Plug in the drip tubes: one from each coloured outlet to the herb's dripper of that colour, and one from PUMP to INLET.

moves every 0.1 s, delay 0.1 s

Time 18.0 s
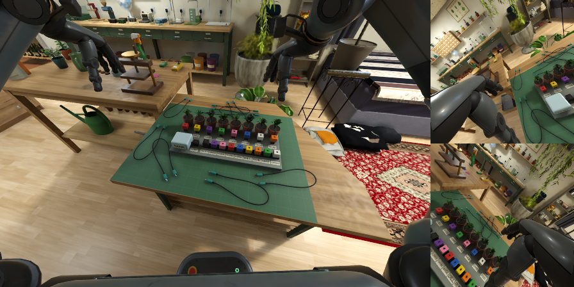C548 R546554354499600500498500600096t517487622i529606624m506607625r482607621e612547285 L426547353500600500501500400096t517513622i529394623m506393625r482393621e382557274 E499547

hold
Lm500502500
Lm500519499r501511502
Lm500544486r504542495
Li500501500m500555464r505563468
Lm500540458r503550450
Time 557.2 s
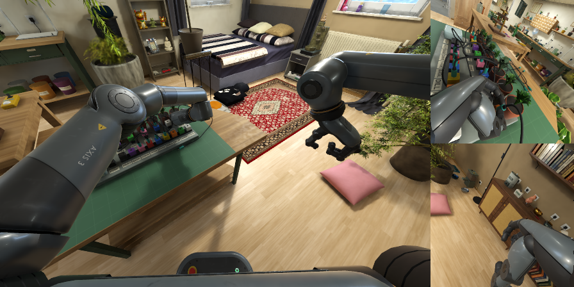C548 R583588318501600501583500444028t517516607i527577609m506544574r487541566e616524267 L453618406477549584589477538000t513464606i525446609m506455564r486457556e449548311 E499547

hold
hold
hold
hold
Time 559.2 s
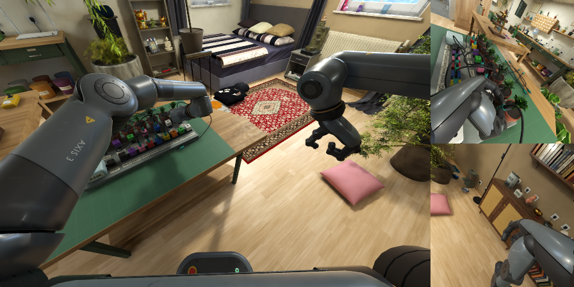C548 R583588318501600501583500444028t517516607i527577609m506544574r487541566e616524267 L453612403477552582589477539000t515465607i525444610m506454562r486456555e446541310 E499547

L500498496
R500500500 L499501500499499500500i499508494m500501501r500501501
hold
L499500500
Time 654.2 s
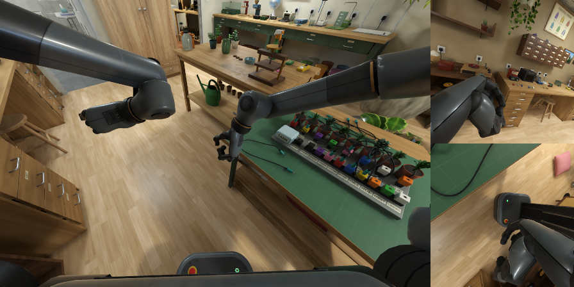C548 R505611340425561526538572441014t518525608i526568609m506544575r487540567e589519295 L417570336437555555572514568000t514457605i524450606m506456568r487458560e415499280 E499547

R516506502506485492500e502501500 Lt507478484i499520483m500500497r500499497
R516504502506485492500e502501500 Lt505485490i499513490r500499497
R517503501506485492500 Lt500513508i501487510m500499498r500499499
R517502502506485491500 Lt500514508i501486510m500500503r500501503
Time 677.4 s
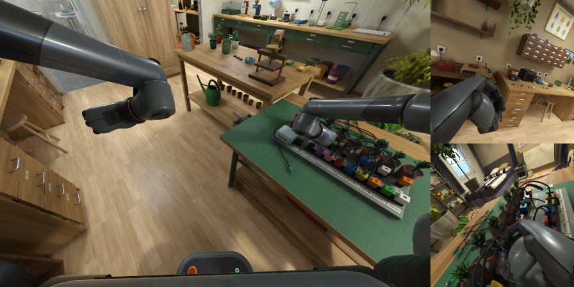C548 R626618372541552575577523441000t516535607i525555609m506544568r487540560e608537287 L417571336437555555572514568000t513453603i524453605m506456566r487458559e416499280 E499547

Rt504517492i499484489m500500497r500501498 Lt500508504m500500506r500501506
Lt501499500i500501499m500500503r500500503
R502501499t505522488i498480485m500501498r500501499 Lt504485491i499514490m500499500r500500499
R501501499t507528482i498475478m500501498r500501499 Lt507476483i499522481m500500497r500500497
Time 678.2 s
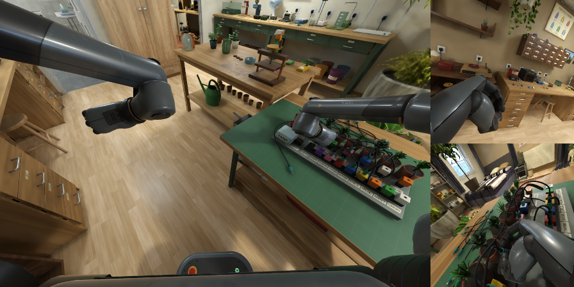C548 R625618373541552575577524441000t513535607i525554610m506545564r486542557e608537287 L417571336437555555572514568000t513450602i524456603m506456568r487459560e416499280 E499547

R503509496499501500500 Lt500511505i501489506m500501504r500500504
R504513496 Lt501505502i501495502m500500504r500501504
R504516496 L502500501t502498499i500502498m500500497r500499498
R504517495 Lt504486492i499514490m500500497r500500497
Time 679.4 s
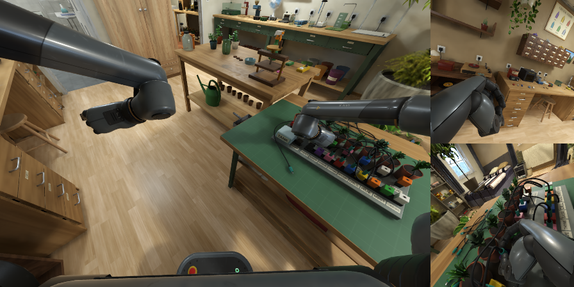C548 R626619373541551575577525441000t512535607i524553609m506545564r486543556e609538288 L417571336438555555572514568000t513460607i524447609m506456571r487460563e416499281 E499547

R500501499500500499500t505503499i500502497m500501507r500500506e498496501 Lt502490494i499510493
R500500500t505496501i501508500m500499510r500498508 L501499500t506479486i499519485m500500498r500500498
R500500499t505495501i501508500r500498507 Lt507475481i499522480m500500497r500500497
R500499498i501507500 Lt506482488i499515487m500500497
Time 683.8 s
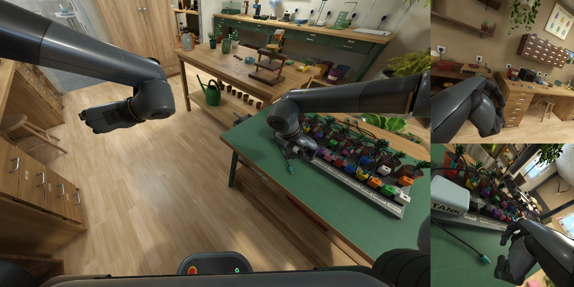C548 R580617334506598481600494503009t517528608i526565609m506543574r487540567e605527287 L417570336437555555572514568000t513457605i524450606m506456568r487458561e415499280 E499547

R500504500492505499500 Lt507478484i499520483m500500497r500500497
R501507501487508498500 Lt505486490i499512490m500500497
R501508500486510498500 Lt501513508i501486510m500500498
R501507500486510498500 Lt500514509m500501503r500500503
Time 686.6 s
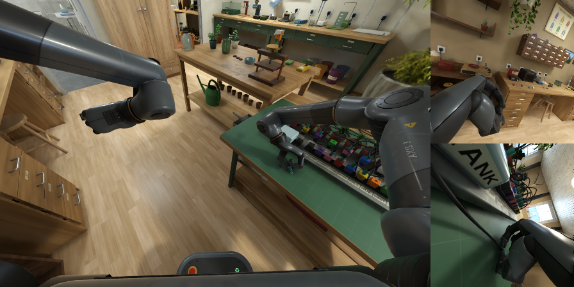C548 R581636332501582442596484478000t517535606i525557608m506543572r487540564e590546304 L417570336437555555572514568000t513451601i524456602m506456569r487459561e415499280 E499547

Rt503514494i499485491m500500497r500500497 Lt502505504i500495504m500500497r500500497
Rm500500497r500500497 Lt501514508i501485510m500500499r500500499
Rm500500497r500500497 Lt500513508i501486509m500501503r500500503
Rm500500497r500500497 Lm500501505r500501505
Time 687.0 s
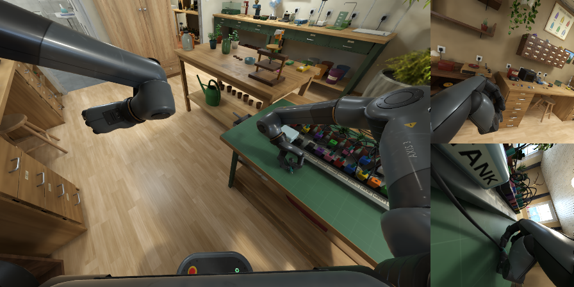C548 R581636332501582442596484478000t516535606i525558609m506544569r487540561e590546304 L417570336437555555572514568000t512454604i524452605m506456567r487459560e415499280 E499547

Lt501502500i500499500m500500499r500499500
R500496500501500501500m500500497r500501498 Lt502495497i500505497m500500497r500500497
R501486500502501500500 Lt504484490i499515490r500500497
R503481501505504500500t504512495m500501498r500501498 Lt505481488i499517487m500500498r500499498
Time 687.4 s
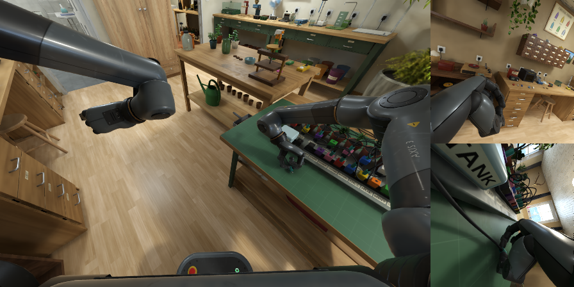C548 R581633332500583444596484477000t516535606i525557609m506544565r487541558e591544303 L417571336437555555572514568000t513456604i524451606m506456567r487459559e415499280 E499547

R506484502510507500500t503508497i499489494m500501498r500501498 Lt504487492i499511492m500500497r500499497
R509489502513510499500t503505499i500492496 Lt501510506i501491506
R509491503514511498500m500501499r500502499 Li501487508m500500501r500500501
R510491503514511497500r500501500 Lm500500505r500501505
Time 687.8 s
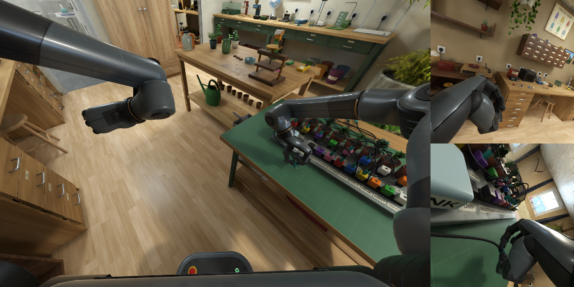C548 R584628334495591460592488462000t517534607i525557609m506545563r486542556e598539298 L417570336437555555572514568000t513453604i524453605m506456565r487458557e415499280 E499547

R509491504515511497500t502506498 Lt501507503i501494503m500500506r500501506
R508491504515511497500 Lt501498498i500503498
R509492504514511496500 Lt503485490i499514490m500500501r500500501
R509492504514511495500 Lt506476483i498521482m500500498r500500498
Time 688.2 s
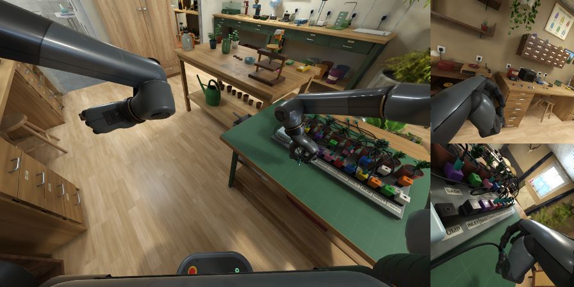C548 R588625337495598482584494446000t517534607i525557609m506545563r486543556e603535292 L417570336437555555572514568000t514456604i524451606m506456570r487459563e415499280 E499547

R509493504514511494500 Lm500500497r500500497
R509493504514511493500 Lt502503503i500497503m500500497
R509493503513511493500 Lt500513508i501486511r500499498
R509493503513511493500 Lt500513507m500501502r500500502
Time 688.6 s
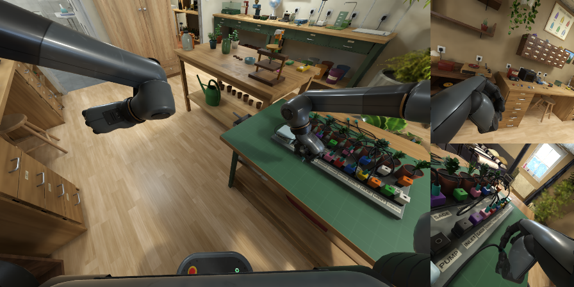C548 R593621339503600503573500431000t517534607i525557609m506545563r486543556e607532287 L417570336437555555572514568000t513450602i524456603m506456567r487459560e415499280 E499547

R508494504513511492500 Li501489506m500500505r500501504
R508494505512511491500 Lt501502500i500498499m500500504r500501503
R509495504512511491500e498494499 Lt502495498i500505497m500499498r500500498
R509495504512511491500 Lt504484491i499515490m500500497r500499498
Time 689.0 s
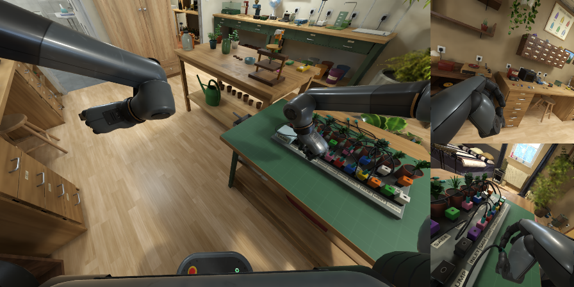C548 R597619341518596520561505421000t517534607i525557609m506545563r486543556e607530285 L417570336437555555572514568000t513458605i524449607m506456570r487459562e415499280 E499547

R509495504511511490500 Lt506481488i499517487m500500497r500500497
R508495504510510489500 Lt504487492i499512491m500500497r500499497
R508496505510511489500 Lt501509505i500492505m500500497
R509496505510511488500 Lt500512507i501488508m500500499r500499499
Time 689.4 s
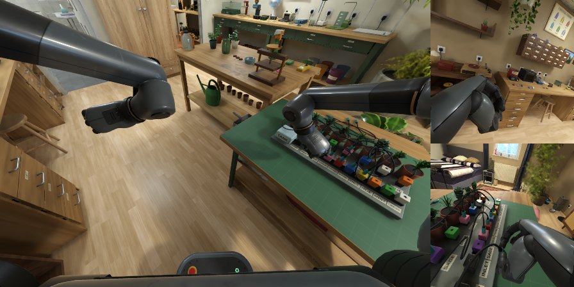C548 R601616344537588531548510413000t517534607i525557609m506545563r486543556e606529287 L417570336437555555572514568000t513450602i524456603m506456566r487458558e415499280 E499547

R509496505510511488500 Lm500500503r500501503
R509496505509511488500 Lt501506503i501494503m500500505r500501505
R509497504508511487500 Lt502498498i500503498r500501504
R509497504508511486500 Lt504485490i499515489m500500501r500500501
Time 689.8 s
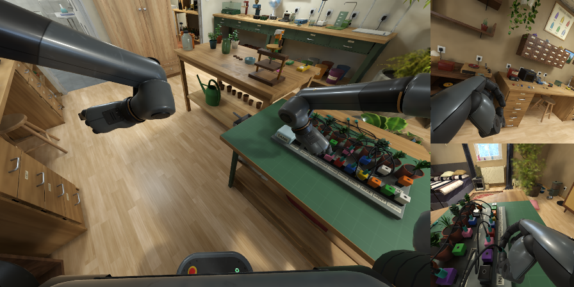C548 R606614346558574534535515408000t517534607i525557609m506545563r486543556e602530291 L417570336437555555572514568000t514459606i524448608m506456570r487459562e415499280 E499547

R509497505507510487500 Lt506476483i498522481m500500498r500499498
R508497505506510488500 Lm500500497r500500497
R507498504505508489500 Lt502505504i501495504m500500497r500500497
R504499502503505492500t501505498i499492494 Lt500514508i501485510
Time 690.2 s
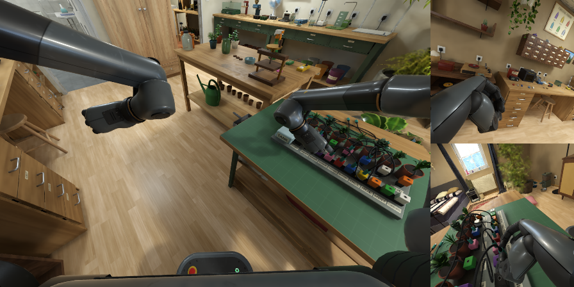C548 R610612348575559531525518405000t517534607i525557609m506545563r486543556e598533296 L417570336437555555572514568000t513448600i524459600m506455568r487459560e415499280 E499547

R502499501502503497500 Lm500501502r500500502
Lm500500505r500501505
R500500500500500500500 Lt502500500i500500499m500500501r500500501
Lt503488492i499512492m500500498r500499498
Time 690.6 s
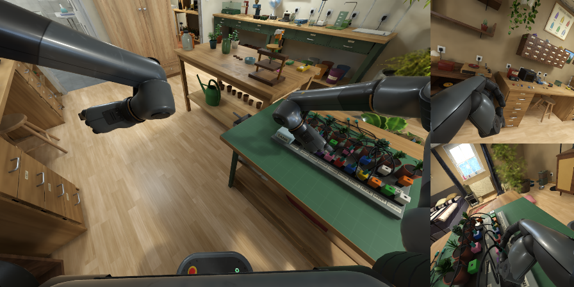C548 R611612348577556530523519404000t517534607i525556609m506545563r486543556e597533297 L417570336437555555572514568000t513459606i524447608m506456570r487459562e415499280 E499547

R500500500 Lt506478485i499520484r500500497
Lt506479484i499519484m500500497r500500497
R505501501501501500500 Lt505487491i499511491m500500497r500499497
R515506504504503501500 Lt500514508i501486510m500500498r500499499
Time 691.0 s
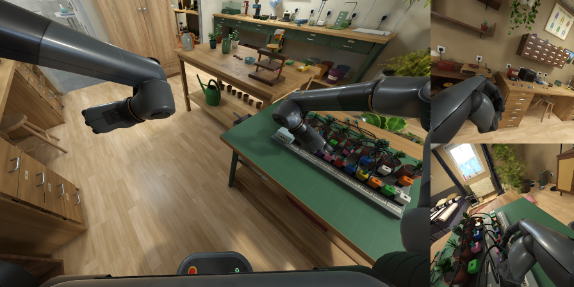C548 R612612348577556529522520404000t517534607i525556609m506545563r486543556e597534297 L417570336437555555572514568000t513447599i524460599m506455566r487459558e415499280 E499547

R518509505505503501500 L500500500m500501502r500500503
R510508503 Li501487508m500501506r500501506
R502506501 Lt501503501i500497501m500500504r500501504
R499505500t501507497i499493496 Lt502497498i500504497m500499499r500500499
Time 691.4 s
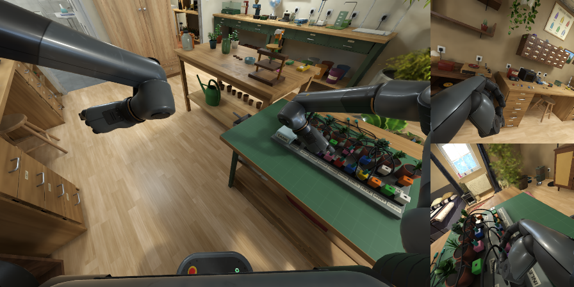C548 R616616350578555530519524405000t517534607i525556609m506545563r486543556e598536296 L417570336437555555572514568000t513459606i524447608m506457570r487459563e415499280 E499547

R499506500 Lt504485491i499515490m500499498r500500498
R500506500 Lt505481488i499517487m500500497r500500497
R500506500 Lt504487493i499511492m500500497r500499497
R500506499 Lt502504503i500496503m500500497
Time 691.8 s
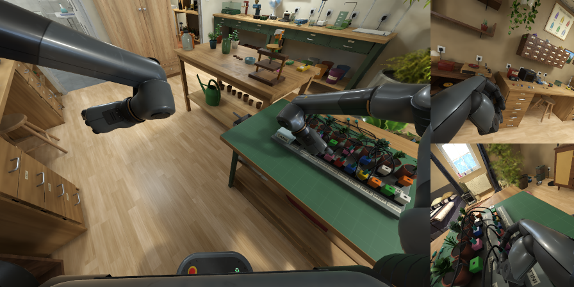C548 R616618350578555530519524405000t516534606i525557609m506545563r486543556e598537297 L417570336437555555572514568000t513449600i524458601m506456567r487459559e415499280 E499547

R500505499t502508497i499492495 Lt501512507i501488508m500500499r500499499
R500504500t502510497i499490495 Lt500512506m500500503r500501503
Rt502511496i499489494 Lt500509504m500501506r500501505
Rt502513494i499487492 Lt501504501i500496501
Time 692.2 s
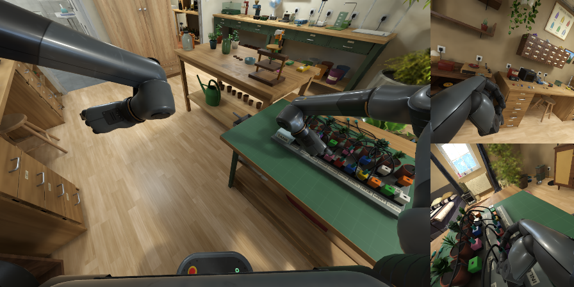C548 R617619350578555530519524405000t517534607i525556609m506545563r486543556e598538298 L417570336437555555572514568000t513459606i524447609m506456569r487459561e416499280 E499547

Rt503515494i499486491 Lt503490495i500509494m500500502
Rt504517492i499484489 Lt506479487i499519485m500499499r500500499
R501505500t505525486i498477482m500500501 Lt507476482i499522480m500500497r500500497
R501507500t506527483i498475479 Lt505484488i499515487m500500497
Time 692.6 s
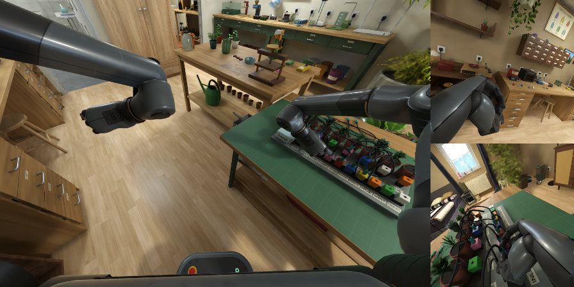C548 R617619350578555530519524405000t516535607i525557609m506545563r486543556e598538298 L417570336437555555572514568000t514448600i524459600m506456569r487459561e416499280 E499547

R501508500 Lt501512507i501488509m500500497r500500497
Rt507527483i498475479 Lt500514508i501485511m500501500r500499500
Rm500500499 Lm500501503r500500503
Lt500508504i500492504m500500505r500501505
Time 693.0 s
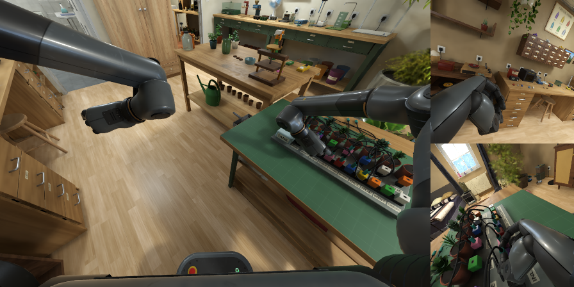C548 R617619350578555530519524405000t514535606i525555609m506545564r486543556e598538298 L417570336438555555572514568000t513457605i524449608m506457569r487459560e416499280 E499547

Lt501498499i500502498m500499500r500500501
Lt504484491i499515489r500500498
Lt507476483i499522481m500500497
R500507498 Lt506480485i499518484m500500497r500500497
